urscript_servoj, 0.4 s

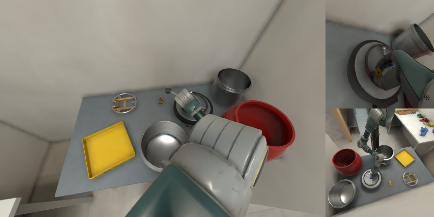R joints -25 25 27 119 -2 -91 69, 285 -486 99, -1 0 -100, 13 -99 0, 18, tips 15 30 123, 24 64 124, 7 63 124, -10 41 57, -22 41 52. Torso joints 774. Base. Head -48 56. Camera 97 -58 733, 37 -41 -83, -74 -67 0
servoj([-0.4318, 0.4400, 0.4781, 2.0690, -0.0350, -1.5835, 1.1965])
rq_move(207)
set_thumb([0.015, 0.030, 0.123])
set_index([0.024, 0.064, 0.124])
set_middle([0.007, 0.063, 0.124])
set_ring([-0.010, 0.041, 0.057])
set_little([-0.022, 0.041, 0.052])
set_torso([0.774])
set_base([0.000, 0.000, 0.0000])
set_head([-0.8382, 0.9764])

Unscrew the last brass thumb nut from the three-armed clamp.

servoj([-0.8011, 0.6444, 0.5925, 2.0606, 0.4376, -0.9960, 0.7013])
rq_move(246)
set_thumb([0.018, 0.056, 0.113])
set_index([0.022, 0.050, 0.119])
set_middle([0.006, 0.049, 0.118])
set_little([-0.022, 0.042, 0.051])
set_base([0.000, 0.000, 0.0006])
set_head([-0.8371, 0.9764])
